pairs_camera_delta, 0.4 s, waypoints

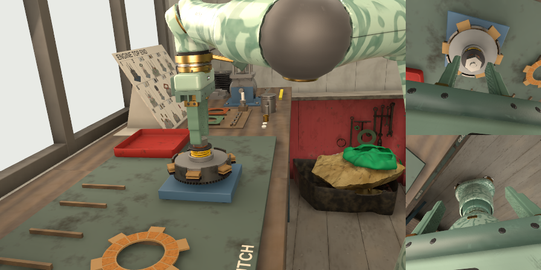R 368 -272 965, 8 95 30, 72 -26 65, 110. L -6 -3 666, 7 95 29, -25 30 -92, 46. Base. Camera 1081, -7 -95 -30

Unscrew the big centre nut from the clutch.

R: position x=+0 y=+0 z=+0 | L: position x=+1 y=+7 z=+3 rotation rx=+0.1 ry=+0.0 rz=+0.0 | base forward=+0 left=+0 turn_left=+0.0
